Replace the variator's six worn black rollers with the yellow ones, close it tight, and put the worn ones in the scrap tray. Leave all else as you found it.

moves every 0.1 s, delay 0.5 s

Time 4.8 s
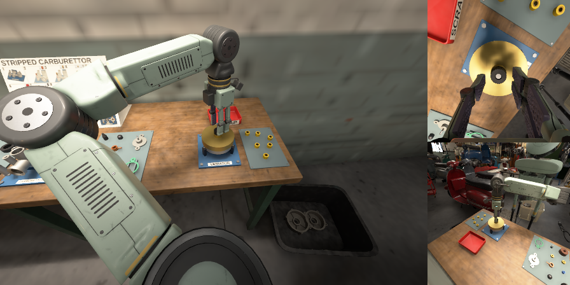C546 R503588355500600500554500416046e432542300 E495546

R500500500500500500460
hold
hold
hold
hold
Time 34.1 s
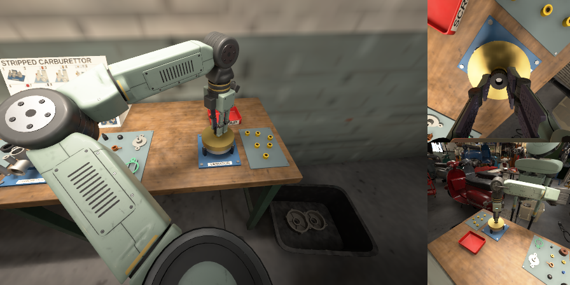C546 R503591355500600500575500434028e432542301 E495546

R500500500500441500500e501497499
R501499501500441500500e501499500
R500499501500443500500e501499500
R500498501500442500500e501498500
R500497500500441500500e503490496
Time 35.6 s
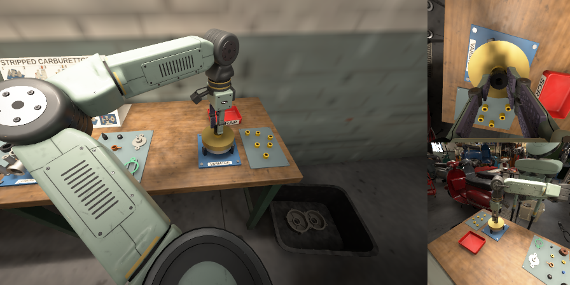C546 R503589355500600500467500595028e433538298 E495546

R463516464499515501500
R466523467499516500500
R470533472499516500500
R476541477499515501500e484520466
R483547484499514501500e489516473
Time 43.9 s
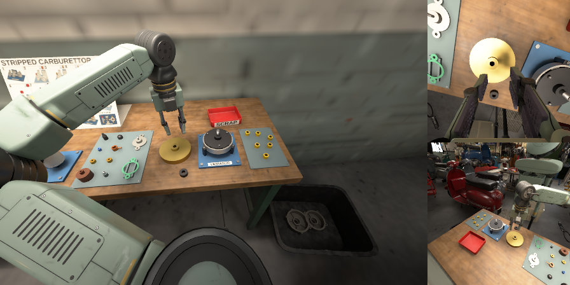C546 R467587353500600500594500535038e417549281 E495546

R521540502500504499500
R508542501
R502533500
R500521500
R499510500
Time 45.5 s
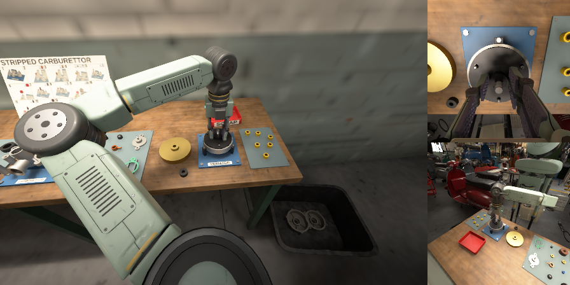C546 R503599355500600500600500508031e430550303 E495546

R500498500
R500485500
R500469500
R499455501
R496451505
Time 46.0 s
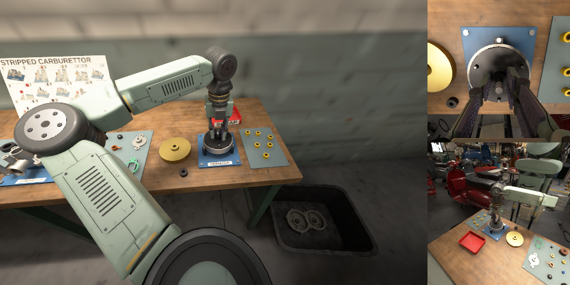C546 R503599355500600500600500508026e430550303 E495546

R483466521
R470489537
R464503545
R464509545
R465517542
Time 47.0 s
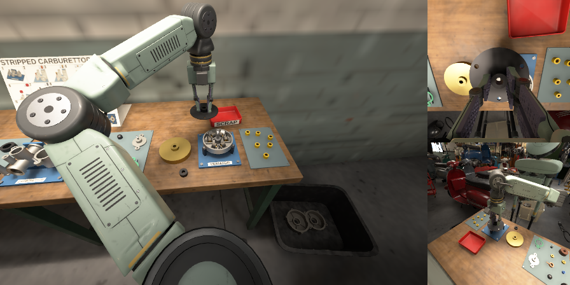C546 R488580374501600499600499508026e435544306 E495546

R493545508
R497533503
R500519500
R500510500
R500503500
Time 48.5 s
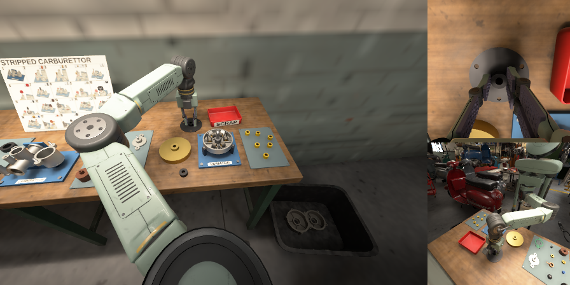C546 R472615394500600500600500508029e435563312 E495546

R503454497495492499500
R507447494493488499500
R512447487491485498500
R519453478490484497500
R527468468489484496500e503490498
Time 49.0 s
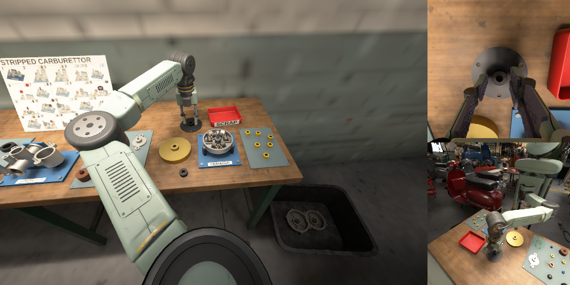C546 R472610394500600499599500510038e435561312 E495546

R533483461490484496500
R535494458491484496500
R535502458491486496500
R529518463493490496500
R520534473496494497500
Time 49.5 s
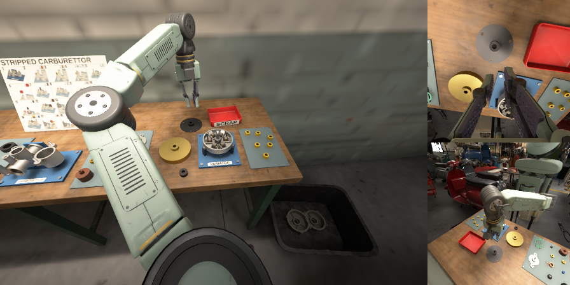C546 R479584386506599485594499535018e443549315 E495546

R513539483
R508535490
R504521495
hold
hold
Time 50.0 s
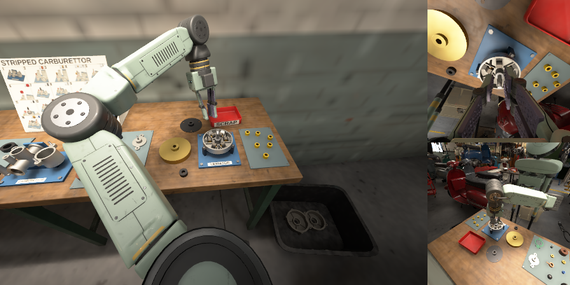C546 R495586366517595475583500556018e436549309 E495546

hold
R500505499
R501509498
R501508499
R501505499
R501503500
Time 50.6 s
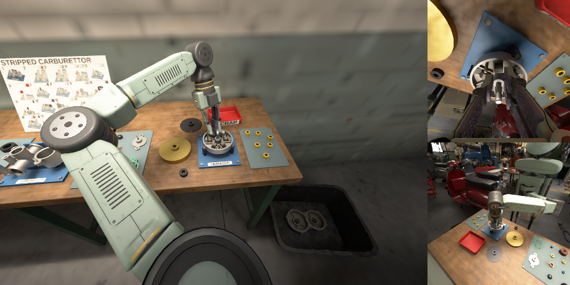C546 R498598362518595474582500557018e432555308 E495546

R500501500500500500494
hold
hold
R500500500
R500498501
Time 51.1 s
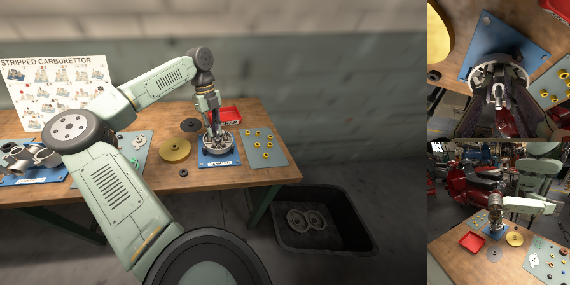C546 R499601361518595473582500557018e432557308 E495546

R498485503500500500496
R495469507
R496457513
R499456521501502501500
R511472534504506503500
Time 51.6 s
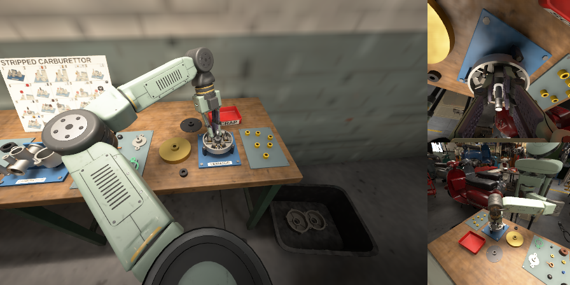C546 R499601361518595473582500557015e432557308 E495546

R523489547506510504500
R530501553508512505500
R530506553510513505500
R530510553512514505500
R528516550512514505500
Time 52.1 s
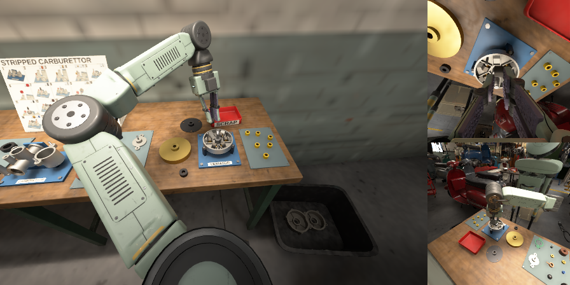C546 R497585367518595474583500556014e437549310 E495546

R526526546511513504500
R522534540510512503500
R514538527509510502500
R507534513506506501500
R502520505503503500500
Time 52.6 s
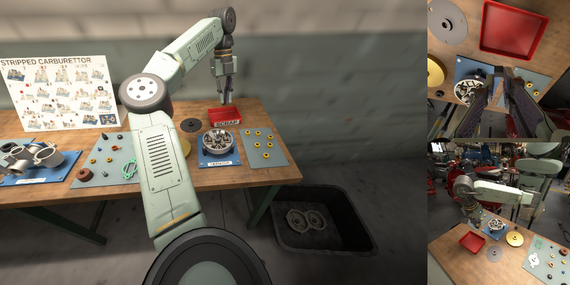C546 R512583394506599484593500537014e465547327 E495546

R500508501
hold
hold
R500505500
R501511500
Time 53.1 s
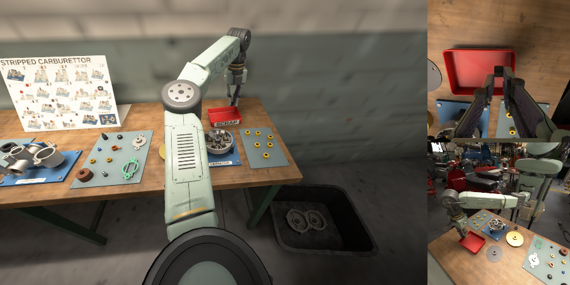C546 R522600411500600499598500518014e479555333 E495546

R501516500
R501518500501500500500
R500515500
R499510500
R500507500
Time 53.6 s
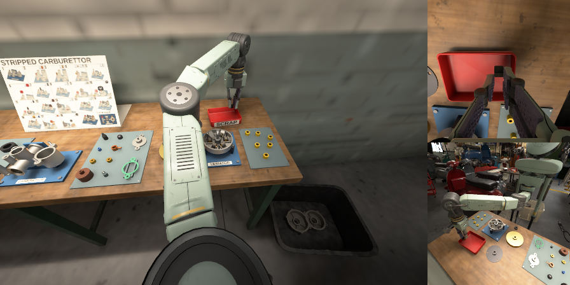C546 R522602411500600500599500517014e478556333 E495546

R500505500
hold
hold
hold
R500500500500500500510
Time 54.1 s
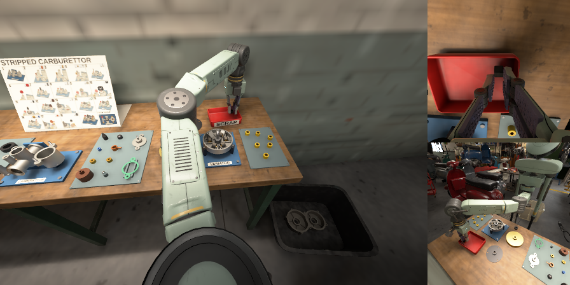C546 R522610411500600500599500517014e475559334 E495546

R500500500500500500504
hold
R500498500
R500490499500499500500
R500477499
R500464495502497500500
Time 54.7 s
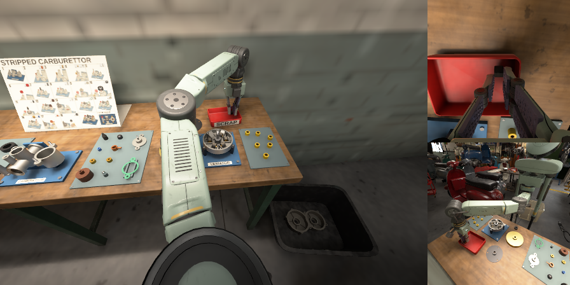C546 R522612411500600500599500517015e475560334 E495546

R498454488504495501500
R495453478505493502500
R494459467506492502500
R492470457506491502500
R491480450506490502500e459481472
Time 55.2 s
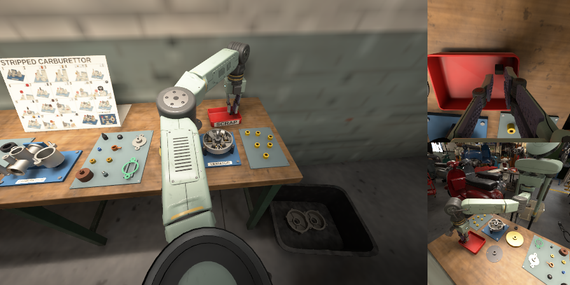C546 R522607411500600500598500518019e476558333 E495546

R490488446506489502500e460487472
R490495445506490503500e464497476
R490499443506490503500e469497476
R490500444505490503500e474492474
R490500445504491503500
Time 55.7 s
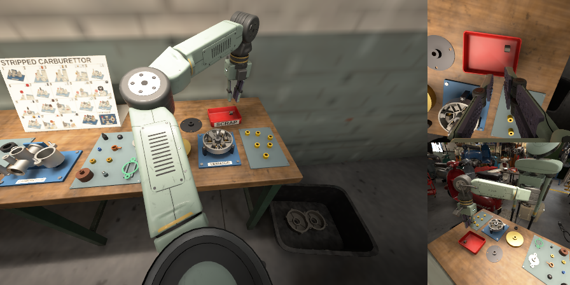C546 R519584396496599511595500531019e462543324 E495546

R491502445503492503500e482491475
R490512455502493503500e482509488
R490529475501496502500e485522500
R492539495e489522503
R494536503499499500500e493518504
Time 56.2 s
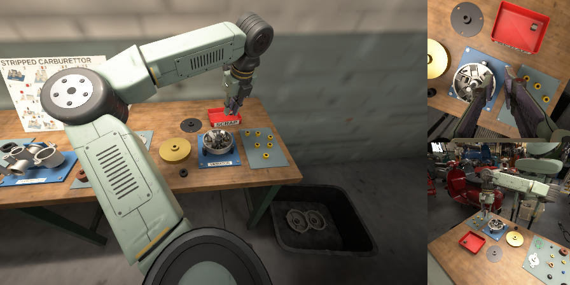C546 R513581366488596524587499549019e443538309 E495546

R496524504
hold
R500502500
hold
hold
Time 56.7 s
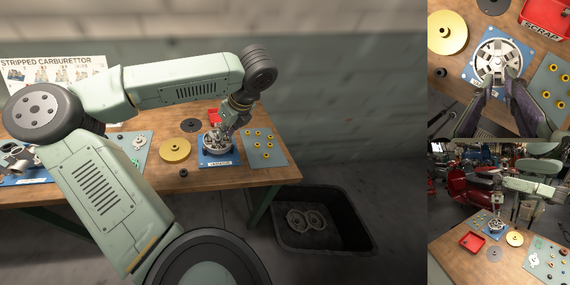C546 R508592348482594527582500557019e434542303 E495546

R500505501
R499509502
R499508502
R499505501
hold
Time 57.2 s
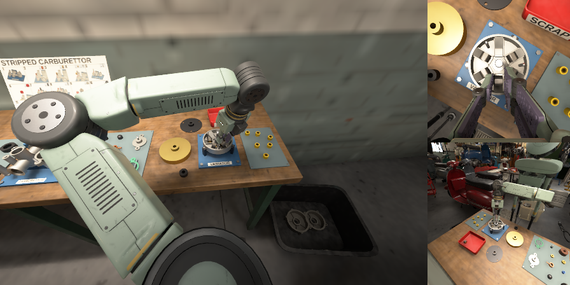C546 R507598349482595527582500557019e433545304 E495546

hold
R500500500500500500493
hold
hold
hold
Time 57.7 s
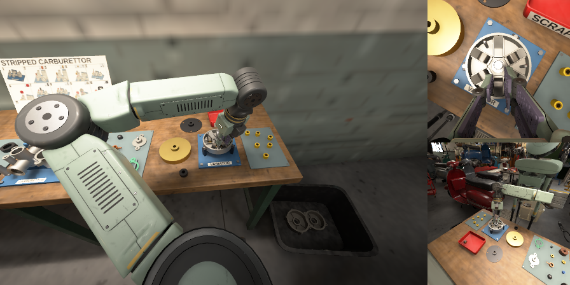C546 R507601350482595527582500557019e433547304 E495546

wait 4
R501498500500500500496
R502486497
R504473495
R506460494
R508456499499502499500
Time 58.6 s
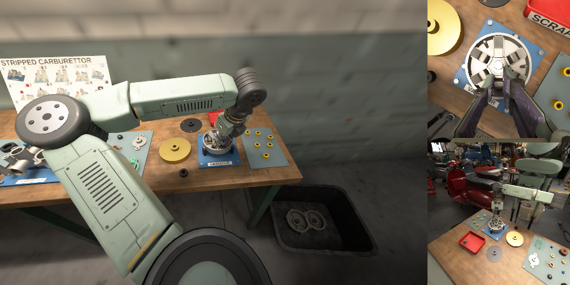C546 R507601350482595527582500557015e433547304 E495546

R509469520497505498500
R509487543495507498500
R509498555493509497500e519514527
R508501557494511496500e520518528
R507504556494511496500
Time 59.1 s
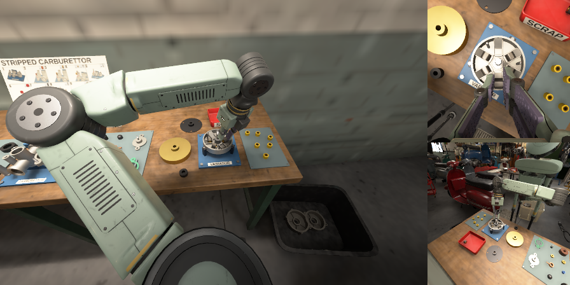C546 R508591348482595527582499557015e434542303 E495546

R508507556493512496500
R508512554493512497500
R507517552494511497500
R506526547494510498500
R505535541495510498500
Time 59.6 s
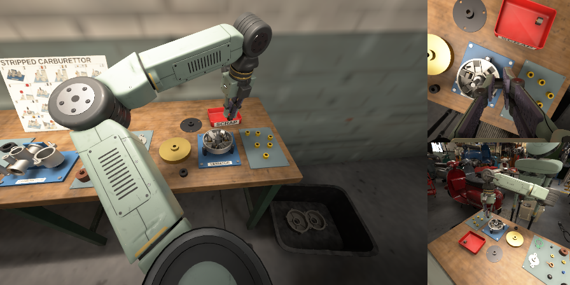C546 R513582369490598518589501545014e444544313 E495546

R504536526497507499500
R502531513498505500500
R500519505
hold
hold
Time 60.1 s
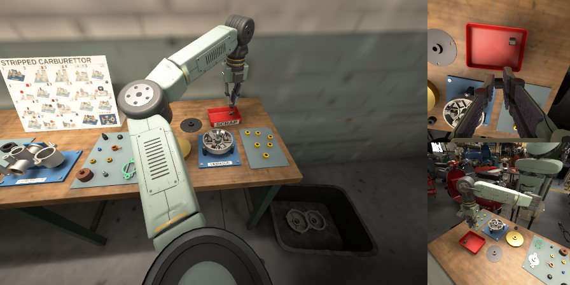C546 R518589397499600504597500525014e463552328 E495546

R500500500
R500501500
R500506500
R500511500
R500515500
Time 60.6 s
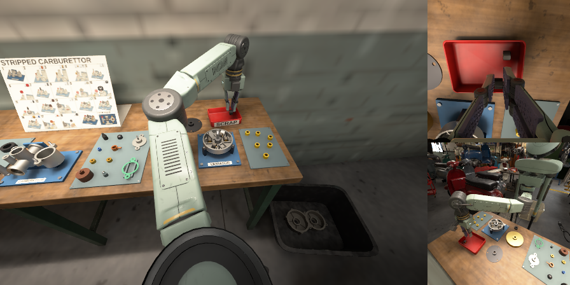C546 R519602405500600500598500517014e469559332 E495546

R500517500
R500515500
R500511500
R500507499
R500505499
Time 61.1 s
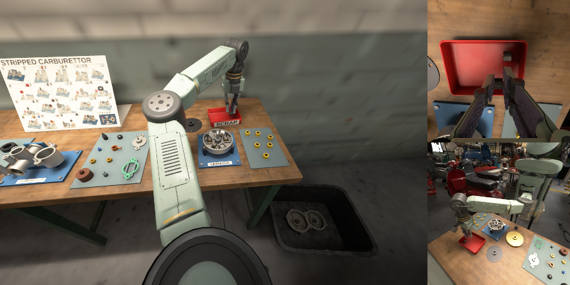C546 R519605405500600500598500517014e468560332 E495546

R500503500
hold
hold
R500500500500500500510
R500500500500500500504
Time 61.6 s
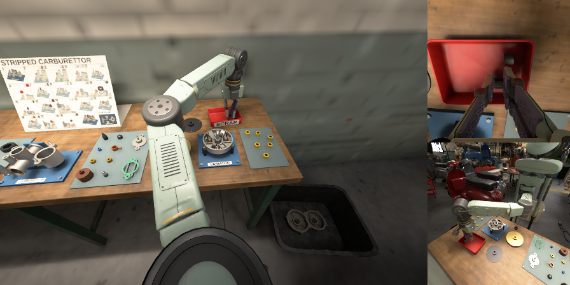C546 R519611404500600500598500517014e467563332 E495546

hold
R500498500
R500495500
R500484500499503499500
R500471499498509499500
R500458494496520500500
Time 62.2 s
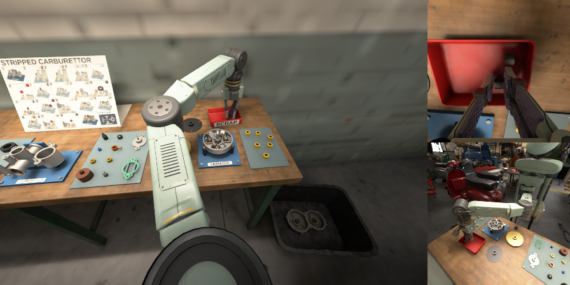C546 R519612404500600500598500517019e466564332 E495546

R499451488494531501500
R498453478493538502500e511472496
R497463468492541502500e500474492
R497473459492543504500e491474488
R496484454492544506500e484479486
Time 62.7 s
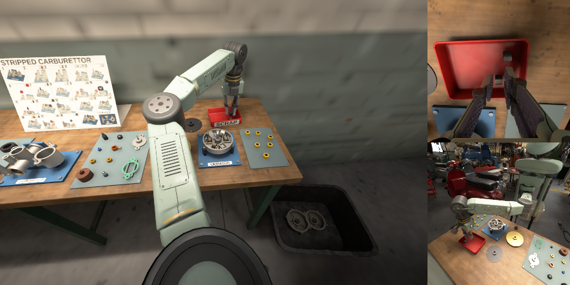C546 R519605404501600499599499511019e468560332 E495546

R496493450493544507500e479485486
R496498447494543507500e476489485
R496501445495540507500e476490484
R495505446496535507500e476492484
R491520460497525505500e477502488
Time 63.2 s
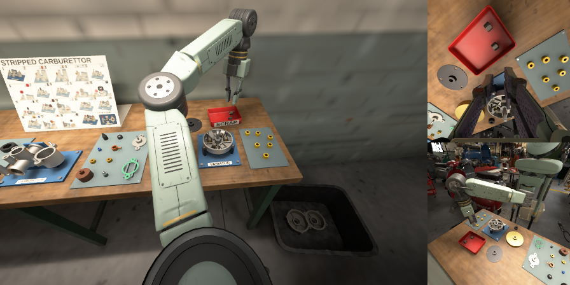C546 R518583390492599488583500445019e470546328 E495546

R488536477498514503500
R489539491498505501500
R492532496
R496518498
hold
